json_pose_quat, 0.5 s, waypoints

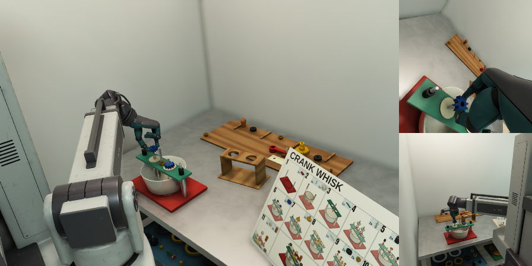R 373 446 1021, 2 -19 -98, 100 9 0, 7, tips 16 27 122, 16 67 123, 7 33 70, -8 29 64, -17 31 56. Base. Camera -63 -720 1701, 42 78 -47, 84 -52 -11
{"arm": {"position": [0.373, 0.446, 1.021], "rotation": [0.072, 0.673, 0.733, -0.065], "gripper": 0.007, "thumb": [0.016, 0.027, 0.122], "index": [0.016, 0.067, 0.123], "middle": [0.007, 0.033, 0.070], "ring": [-0.008, 0.029, 0.064], "little": [-0.017, 0.031, 0.056]}, "base": [0.000, 0.000, 0.000]}

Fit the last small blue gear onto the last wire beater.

{"arm": {"position": [0.374, 0.445, 1.008], "rotation": [0.074, 0.671, 0.735, -0.066], "gripper": 0.000, "thumb": [0.017, 0.040, 0.119], "index": [0.017, 0.054, 0.120], "ring": [-0.008, 0.028, 0.064], "little": [-0.017, 0.031, 0.057]}}
